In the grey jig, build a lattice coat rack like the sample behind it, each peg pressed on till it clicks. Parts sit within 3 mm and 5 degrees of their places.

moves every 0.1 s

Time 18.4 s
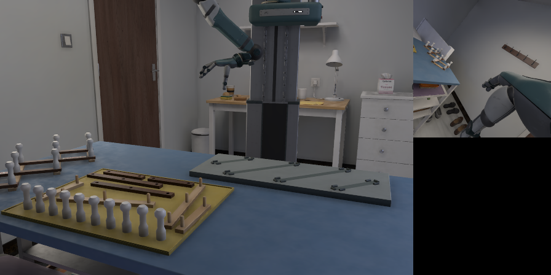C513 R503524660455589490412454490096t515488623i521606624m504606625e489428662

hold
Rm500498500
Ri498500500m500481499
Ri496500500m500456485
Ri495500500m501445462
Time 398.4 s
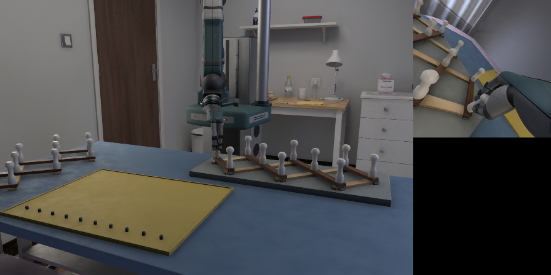C513 R503566525500598482497482402005t516536624i523556625m507554626e501442605

R500507500
R500509500500500500500t500510497m499497499
R500510500t500511496i499493497m499496498
R501511500t501512496m499494498
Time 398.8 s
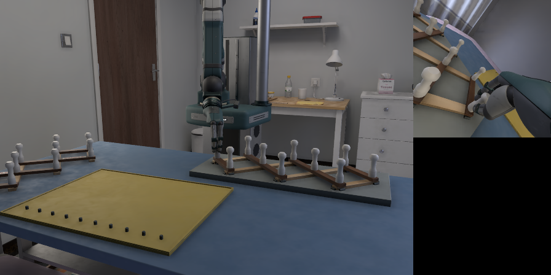C513 R503568525499598481497481402004t515536624i523556625m506554626e501443603

R500511500i499494498m500493497
R500512500
hold
R501512500
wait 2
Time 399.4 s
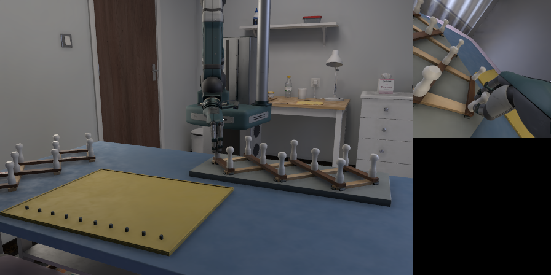C513 R503568525499598480497480402004t516537624i524557625m507555626e501443603

R501505500501500500500t500506498i499497499m500496498
R500500500500500500500t500499500i500499500m500499500
R500498499t500498500i500502500m500502500
Rt500496500i500504500m500505500
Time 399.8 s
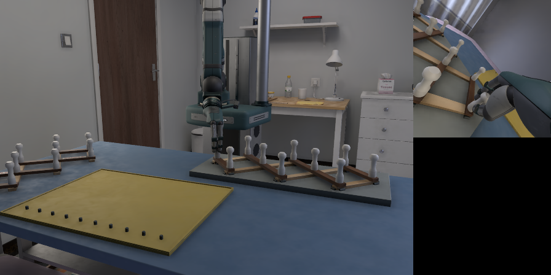C513 R503567525499598480497480402008t516534624i524559626m507556626e501443604

Rt500489500i501511499m500515499
Rt499485500i500512499m500515499
Rt499490501i499509500m500510500
Rt500497500
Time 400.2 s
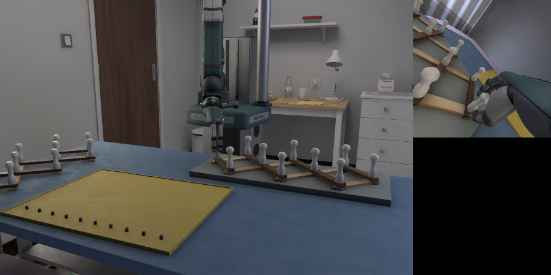C513 R503567525499598480497480402035t515521624i524571625m507571625e501443604

Rt500501500
R500498500
R500488500
R500475501
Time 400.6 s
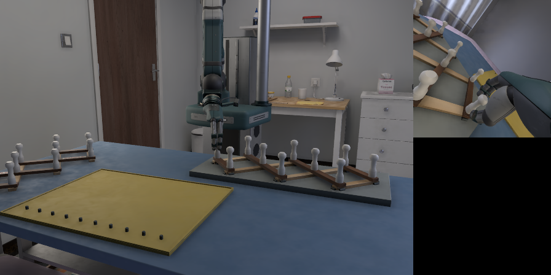C513 R503564525499598480497480402034t515523624i523571625m507571626e501442606

R500462501
R500453502501500500500
R500448504505500500500
R500449508508500500500
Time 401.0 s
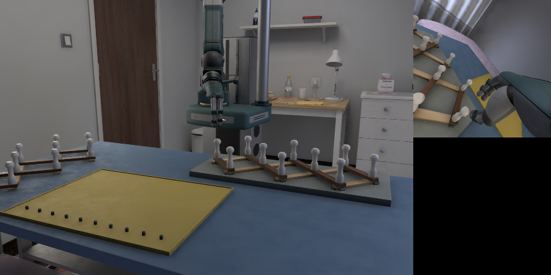C513 R503544527499599484497484401034t515523624i523571625m507571626e502437625

R500463511510500500500
R500479511511500499500
R500491508510500499500
R500496506506500500500
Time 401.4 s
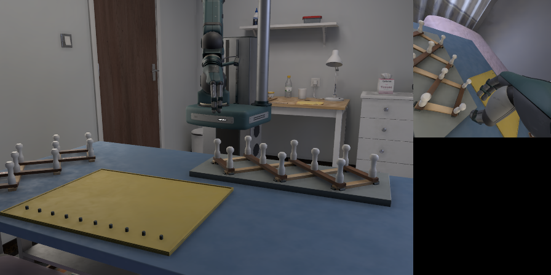C513 R503536531500600498497498400034t515523624i523571625m507571626e502436635

R500499504503500500500
hold
hold
hold
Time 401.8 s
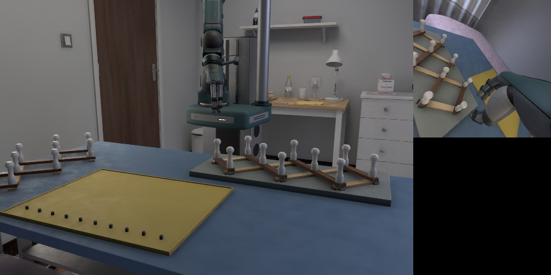C513 R503536532500600500497500400034t515523624i523571625m507571626e502436636

hold
hold
hold
hold
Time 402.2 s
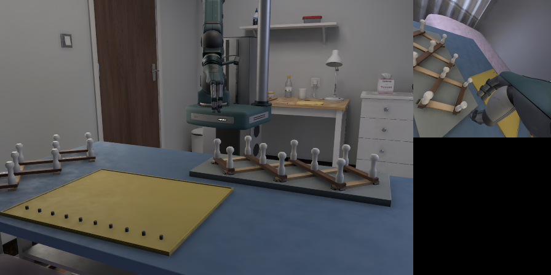C513 R503536532500600500497500400034t515523624i523571625m507571626e502436636

hold
hold
hold
hold
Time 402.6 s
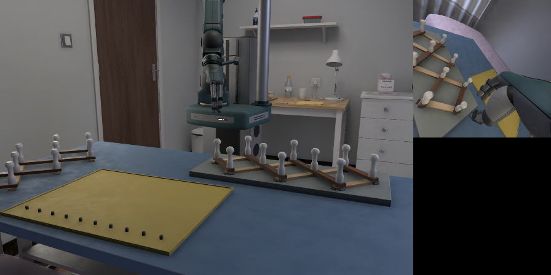C513 R503536532500600500497500400034t515523624i523571625m507571626e502436636

done
